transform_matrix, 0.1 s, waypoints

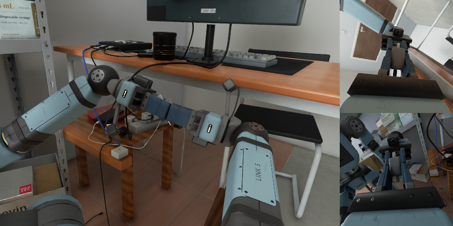R 488 191 254, -70 69 19, 63 72 -29, 25. L 470 210 261, 67 -69 -28, 63 72 -29, 25. Camera 257 -249 444, 41 84 -36, 90 -43 4
right matrix: 0.337 0.632 -0.698 0.488 0.080 0.719 0.690 0.191 0.938 -0.288 0.192 0.254; gripper: 0.025
left matrix: -0.399 0.629 0.667 0.470 -0.019 0.722 -0.692 0.210 -0.917 -0.289 -0.276 0.261; gripper: 0.025

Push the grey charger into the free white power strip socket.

right matrix: 0.335 0.633 -0.698 0.489 0.088 0.716 0.692 0.191 0.938 -0.293 0.184 0.254; gripper: 0.060
left matrix: -0.397 0.632 0.665 0.470 -0.015 0.720 -0.694 0.210 -0.918 -0.286 -0.276 0.260; gripper: 0.000
